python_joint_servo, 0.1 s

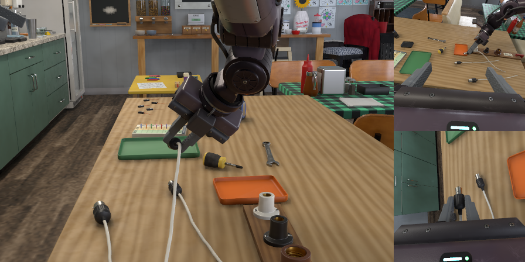R joints 75 44 -97 68 -42 35 -86, 594 -157 129, 9 72 -69, 50 -63 -59, 21. L joints 13 70 -17 139 -39 -14 -100, 456 97 335, 59 -66 -47, -74 -67 0, 110. Torso joints 827. Camera -12 -623 357, 79 55 -27, 57 -82 -1
right.servo_j([1.302, 0.767, -1.699, 1.181, -0.726, 0.612, -1.500])
right.gripper.move(0.021)
left.servo_j([0.235, 1.223, -0.298, 2.431, -0.674, -0.243, -1.740])
left.gripper.move(0.110)
torso.move(0.827)

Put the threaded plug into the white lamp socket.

right.servo_j([1.278, 0.801, -1.608, 1.163, -0.822, 0.579, -1.209])
right.gripper.move(0.014)
